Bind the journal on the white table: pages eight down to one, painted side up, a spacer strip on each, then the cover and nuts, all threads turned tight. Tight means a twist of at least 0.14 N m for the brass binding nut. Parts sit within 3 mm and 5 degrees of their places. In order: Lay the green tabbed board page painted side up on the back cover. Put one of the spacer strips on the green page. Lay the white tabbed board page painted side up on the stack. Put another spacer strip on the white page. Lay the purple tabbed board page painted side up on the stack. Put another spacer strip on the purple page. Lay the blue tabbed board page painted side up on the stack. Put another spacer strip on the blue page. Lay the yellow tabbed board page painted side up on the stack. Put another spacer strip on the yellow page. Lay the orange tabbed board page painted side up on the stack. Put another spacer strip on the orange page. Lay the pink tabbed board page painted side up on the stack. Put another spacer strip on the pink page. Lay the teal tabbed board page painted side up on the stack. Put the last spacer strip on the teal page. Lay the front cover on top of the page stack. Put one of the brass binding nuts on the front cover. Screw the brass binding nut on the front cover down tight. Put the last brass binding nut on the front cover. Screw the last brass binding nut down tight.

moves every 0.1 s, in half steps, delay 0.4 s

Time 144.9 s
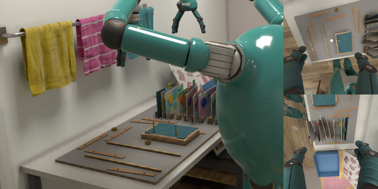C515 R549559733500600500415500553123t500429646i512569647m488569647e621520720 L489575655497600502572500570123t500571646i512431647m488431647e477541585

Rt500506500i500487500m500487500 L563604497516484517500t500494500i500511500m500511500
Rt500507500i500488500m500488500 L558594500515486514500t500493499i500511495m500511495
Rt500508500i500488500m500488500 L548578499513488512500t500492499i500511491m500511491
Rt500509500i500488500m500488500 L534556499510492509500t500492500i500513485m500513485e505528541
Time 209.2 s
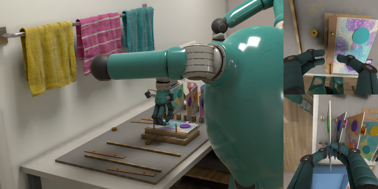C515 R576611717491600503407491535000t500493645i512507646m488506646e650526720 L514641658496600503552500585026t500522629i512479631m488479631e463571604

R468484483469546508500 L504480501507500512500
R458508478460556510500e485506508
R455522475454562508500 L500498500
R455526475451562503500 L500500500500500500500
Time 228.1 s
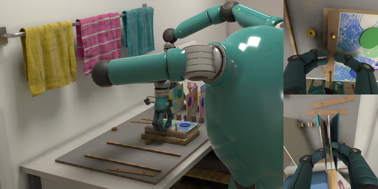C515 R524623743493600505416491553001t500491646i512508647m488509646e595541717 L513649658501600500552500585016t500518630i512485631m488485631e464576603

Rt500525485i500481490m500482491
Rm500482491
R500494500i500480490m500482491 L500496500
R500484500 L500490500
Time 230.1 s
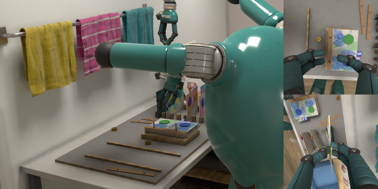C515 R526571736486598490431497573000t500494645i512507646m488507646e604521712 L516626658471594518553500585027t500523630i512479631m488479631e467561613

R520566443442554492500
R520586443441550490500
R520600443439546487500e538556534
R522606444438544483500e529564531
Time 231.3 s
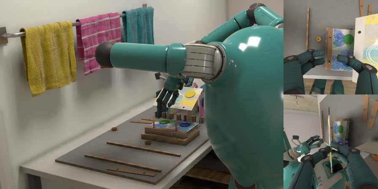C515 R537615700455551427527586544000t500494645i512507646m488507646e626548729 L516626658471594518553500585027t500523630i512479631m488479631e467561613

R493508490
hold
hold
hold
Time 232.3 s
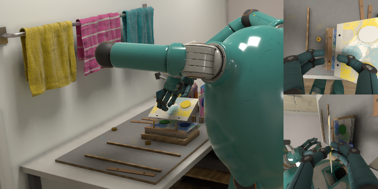C515 R531623691455551427527586542000t500494645i512507646m488507646e621553729 L516626658471594518553500585027t500523630i512479631m488479631e467561613

R488504478499498502500
R492508485
R495510495
R498510499
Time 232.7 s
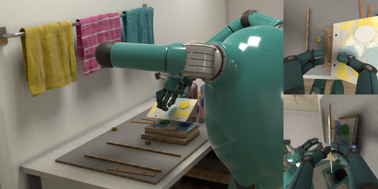C515 R529622688454549426526587542000t500494645i512507646m488507646e620553729 L516626658471594518553500585027t500523630i512479631m488479631e467561613

R500510500
R501512498
R501514498
R500514500
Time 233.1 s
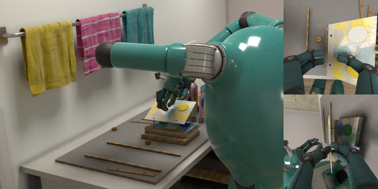C515 R528624685455549426525587542000t500494645i512507646m488507646e617555729 L516626658471594518553500585027t500523630i512479631m488479631e467561613

R500512500
R500508500
hold
hold
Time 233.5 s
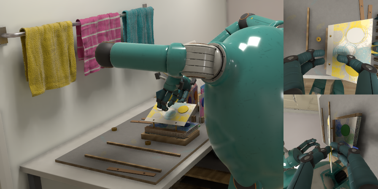C515 R528627685455549426525587542000t500494645i512507646m488507646e617557729 L516626658471594518553500585027t500523630i512479631m488479631e467561613

hold
R497504497510500494500t500511495i500489496m500490496 L496504484497500497500t500507500i500493500m500492500
R496510493520500487500t500499500i500499500m500499500e470452487 L489506466493498494500t500513504i500484507m500484507
R494516490531500480500t500498500i500501500m500501500e451428476 L477512440489496487500t500517511i500478515m500478515
R496524493538500475500t500498500i500503500m500503500e436418461 L470516421486494482500t500518515
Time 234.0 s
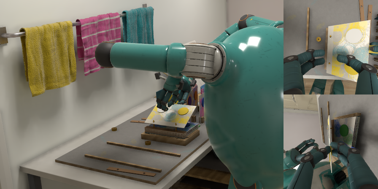C515 R527628685455549426525587542000t500494645i512507646m488507646e617558729 L516626658471594518553500585027t500523630i512479631m488479631e467561613

R497522495535500479500t500497499i500504499m500504499e441430458 L473514428486494482500e473550395
R499520496528500483500t500492500i500508500m500508500 L474512445490494485500i500497503m500497503e483594406
R501524498521500485500t500484500i500514500m500516500 L473514455489496487500e491580421
R498522499520500487500t500487500i500512500m500513500 L472512453489496487500e496536420
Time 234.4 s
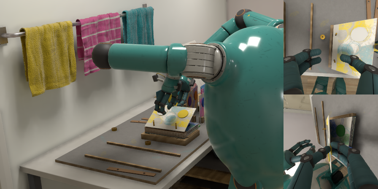C515 R527631684459562433532578553000t500491645i512508647m488508646e611550726 L514628651476596513552501586051t500534634i512466638m488465638e464561605

R499522502520498489500t500492500m500508500 L465514432486494484500e503512395
R501528502518498488500i500503500 L461520404481492480500e508486367
R501524502513500491500 L461522387479490478500
R503516503510500494500 L465522382479490478500
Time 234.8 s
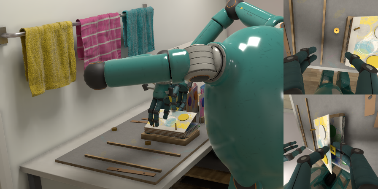C515 R527636684469580449542560568015t500484645i512515647m488516646e599538719 L508631637487599504548503587074t500546646i512455646m488455646e460575585

R505506505 L470522384479490478500
R506500508 L470522386479490478500
R507498510 L465522388477492477500
R507492510 L463522396479492479500
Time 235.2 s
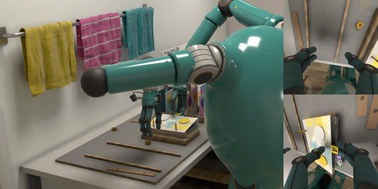C515 R527642685476588459545548575030t500476645i512523647m488524646e591535712 L500635618501600491544507589074t500546646i512455646m488455647e462571558

R503466505502498501500m500499500 L465520409480492482500
R499434502508492500500 L471516425483494487500
R499404498519478499500 L480510447488498490500
R499394498528470497500e501402430 L488506468493498494500
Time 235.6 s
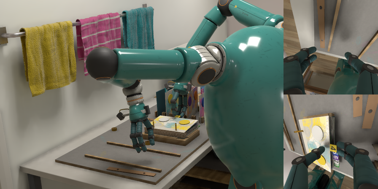C515 R529642687477589461546545577031t500476645i512523647m488524646e592534712 L492640589521594474540516590074t500546646i512455646m488455647e472551537

R499414498526472497500 L494502484
R499446498518480497500 L499502496
R500476500
hold
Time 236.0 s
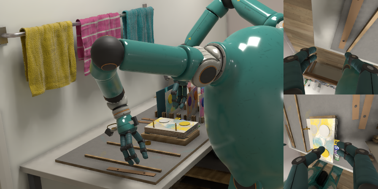C515 R529630687479592466540540583030t500476645i512523647m488523646e594523707 L487643576531589466538521590074t500546646i512455646m488455647e475547535

R500500500500498500500
hold
R500498500500500500500
R500500500
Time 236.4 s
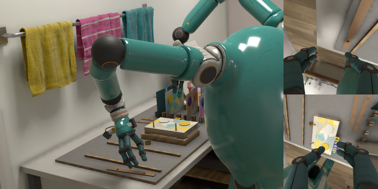C515 R529616687485596476527527592030t500476645i512523647m488523646e594511697 L487644574532588465538522590074t500546646i512455646m488455647e475546535

L500502500
L498510499
L494520498
L492532498498502499500
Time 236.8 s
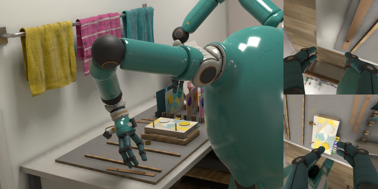C515 R529616687485596476527527593030t500476645i512523647m488523646e594511697 L487643574532588465538522590074t500546646i512455646m488455647e475546535

L492540498
L494536498
L496526499
L498516499
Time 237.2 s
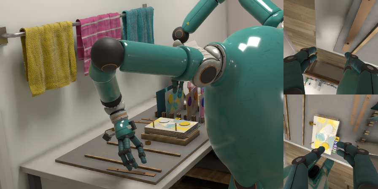C515 R529616687485596476527527592030t500476645i512523647m488523646e594511697 L486648574532588465539522590074t500546646i512455646m488455647e473550536

L500510500
hold
hold
R501500502500498500500i500499500
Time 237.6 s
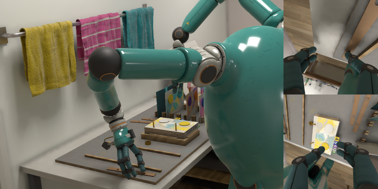C515 R529616687485596476527527592030t500476645i512523647m488523646e594511697 L485653573532588464539522589074t500546646i512455646m488455647e472555536

R504496507504490501500t500508501i500490500m500492501 L496502499
R508492517507480504500t500502499i500497499m500499500 L492502500
R517486530512462508500t500511497i500491498m500492498 L482502499
R523482544518444509500t500505500i500495500m500495500e539502530 L473502499
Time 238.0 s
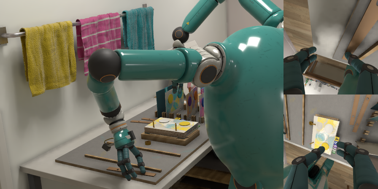C515 R529616687485596476527527593030t500476645i512523647m488523646e594511697 L485654573532588464539522589074t500546646i512455646m488455647e472556536

R529480554522432510500t500503501i500496501 L469500498
R529482560524426509500t500501502i500497501 L468500497
R531490559525424507500t500503499i500497499m500497499 L469496498
R531496559526424505500t500513495i500490496m500490496e540516534 L473492499
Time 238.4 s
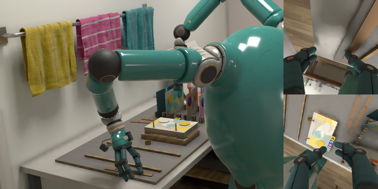C515 R532614692487597480505521598017t500483644i512516646m488518646e597511699 L482655573532588464539522589074t500546646i512455646m488455647e472556536

R531508559524424503500t500501500i500499500m500498500 L484486500
R530516556521426500500i500502501e536536541 L494486500
R526514549519434499500e533536536 L498490499
R522514541515446498500m500502501e531534531
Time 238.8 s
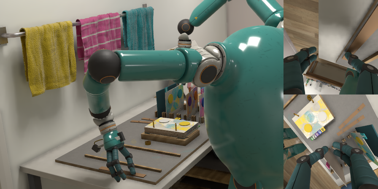C515 R539611707489599492445501584007t500488644i512511646m488512646e609513708 L475654573532588464539522589074t500546646i512455646m488455647e471556536

R515512527511462497500e519524522 L501500498
R510508517507478498500
R504502507504490499500
hold
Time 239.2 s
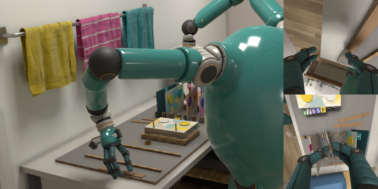C515 R545614718491600501412492547008t500487645i512512646m488512647e616520716 L474652573532588464539522589074t500546646i512455646m488455647e472555536

hold
hold
hold
L496490513510504507500t500494493i500509490m500508490
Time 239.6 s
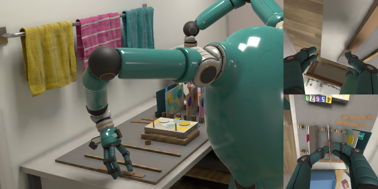C515 R546615720492600504408491537009t500487645i512513647m488512647e617522717 L474652573532588464539522589074t500546646i512455646m488455647e472554536

L493480531523510515500t500489488i500512485m500512485
L489486547535516522500t500488485i500512485m500512485
L487498554542520526500t500490489i500510491m500510491
L487504553538520527500t500493494i500510497m500511497
L490504543531518523500i500506499m500510499
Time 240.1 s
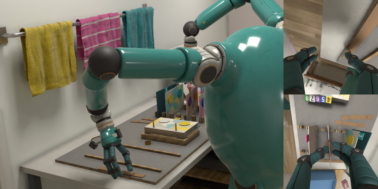C515 R546615720492600504408491538009t500487645i512513647m488512647e617522717 L473651574530589466539521590071t500545645i512457645m488457645e472553536

L492504529520512516500t500497500i500505500m500505500
L495502517514506510500t500495500i500504500m500503500
L498500508i500499500m500500499
Lt500495499i500500499m500502499
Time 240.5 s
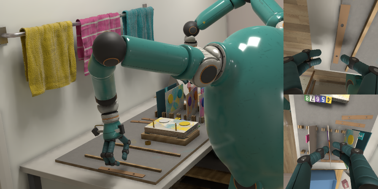C515 R546615720492600504408491538009t500487645i512513647m488512647e617522717 L470650585509599489549505587041t500531630i512472631m488472631e476544535

Lt500498500i500502500m500501500
Lt500501500i500502500m500501500
Lt500499499i500504499m500502499
Lt500499500i500500501m500501500
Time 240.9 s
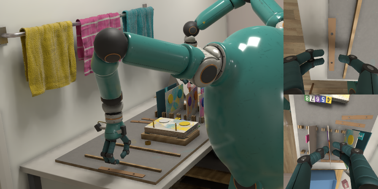C515 R546615720492600504408491538009t500487645i512513647m488512647e617522717 L469650589500600500554500584031t500525629i512477631m488478630e477542534

Lt500497500i500501500m500502500
Lt500500501m500500501
L500502500t500499501m500499501
L502514501500496500500
L506528500500492500500m500499500
L506540500500494500500
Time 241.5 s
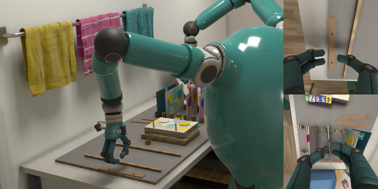C515 R546615720492600504408491538009t500487645i512513647m488512647e617522717 L469650589500600500554500584026t500522629i512479631m488480630e477542534

L502546499499496502500
L502540501
L500526500
L500514500
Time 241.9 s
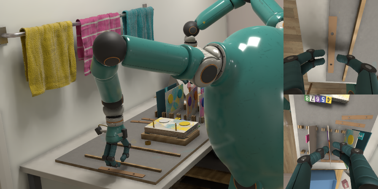C515 R546615720492600504408491538009t500487645i512513647m488512647e617522717 L470655589500600500551500586026t500522630i512479630m488479631e475546534

L500508500
hold
Lt500501500
hold
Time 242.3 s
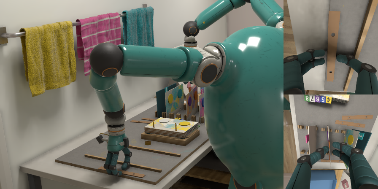C515 R546615720492600504408491538009t500487645i512513647m488512647e617522717 L470662589499600500550500587026t500522630i512479630m488479631e474552535

hold
Lt500496501i500505500m500505500
hold
Lm500505500
Lt500497500i500505500m500505500
Lt500497500i500500501m500500499
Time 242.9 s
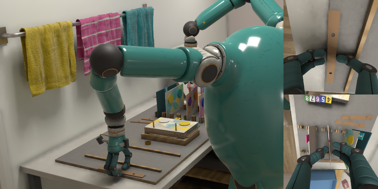C515 R546615720492600504408491538009t500487645i512513647m488512647e617522717 L470662590499600500550500587026t500522628i512479630m488479631e473552535

Lt500497500i500499500
Lt500496501i500499500m500499500
hold
Lt500496500
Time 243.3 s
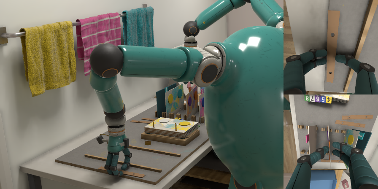C515 R546615720492600504408491538009t500487645i512513647m488512647e617522717 L470662590499600500550500587018t500519629i512484631m488483631e473552535

Lt500500499i500502499m500502499
Lt500499498i500504498m500503498
hold
L501500498t500498499i500503499
L500496500m500502500
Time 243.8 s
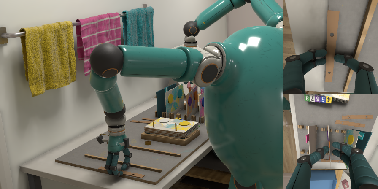C515 R546615720492600504408491538009t500487645i512513647m488512647e617522717 L470662590499600500550500586017t500516629i512483631m488482631e473552535

L505488505
L510478517
L523472538t500497499
L537470562t500496499i500503499m500502499
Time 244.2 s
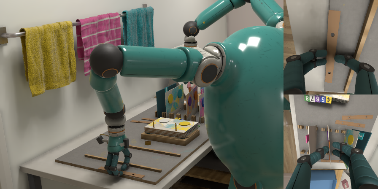C515 R546615720492600504408491538009t500487645i512513647m488512647e617522717 L470662589499600500550500587016t500517628i512484630m488484629e473552535

L548470582501502498500i500504499m500503499
L553468592t500495498e467570545
L556468597498502499500i500505498m500504498e461578564
L558470597500504500500e464578583
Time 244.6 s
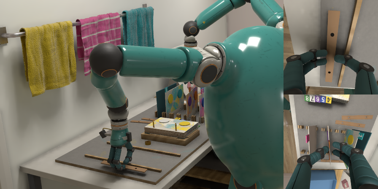C515 R546615720492600504408491538009t500487645i512513647m488512647e617522717 L473657595499600500550500587015t500516629i512484630m488484630e473552535

L557468599
L558472595498502499500
L556468597499502502500
L554468596
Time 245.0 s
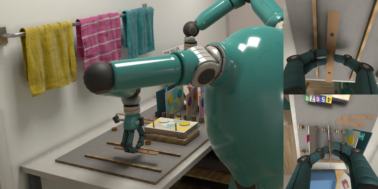C515 R546615720492600504408491538009t500487645i512513647m488512647e617522717 L485650615500600500551500586015t500516629i512484631m488484630e466566544

L553470592500502500500
L547474578
L536482558500502500500
R500500500 L522488539
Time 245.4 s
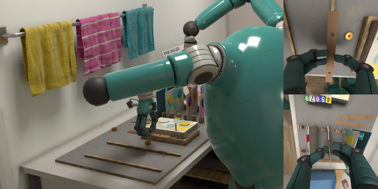C515 R546615720492600504408491538009t500487645i512513647m488512647e617522717 L498643636499600500552500585015t500516629i512484631m488484630e461581567

L511494522
L504498507
hold
hold
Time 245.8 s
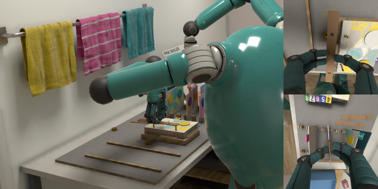C515 R546615720492600504408491538009t500487645i512513647m488512647e617522717 L507638652500600499553501585015t500516629i512484631m488484630e463587592

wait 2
R502514501 L503500503
R504528499 L509502507
R504534499 L515504514500498500500
R502532501 L518506518501496502500
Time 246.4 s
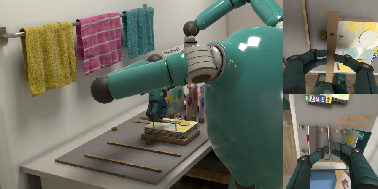C515 R546615720492600504408491538009t500487645i512513647m488512647e617522717 L508637653500600500553500585015t500516629i512484631m488484630e463587594

R500530500 L520508518501496502500
R500528500 L517508515500496500500
R500520500 L510510509
R500512500 L505512504
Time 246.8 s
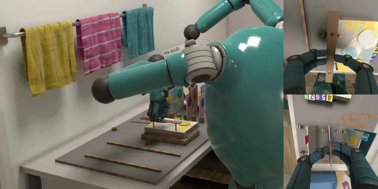C515 R547620720492600504408491538009t500487645i512513647m488512647e616524718 L509638655500600500553500585015t500516629i512484631m488484630e464588596

L502512501
L500510500
L500508500
hold
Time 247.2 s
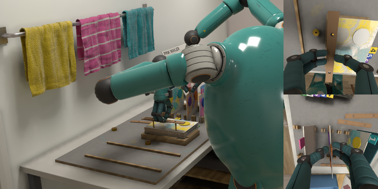C515 R547625720492600504408491538009t500487645i512513647m488512647e614527719 L513640658499600500551500586015t500516629i512484631m488484630e466590600

L500502500
hold
hold
hold
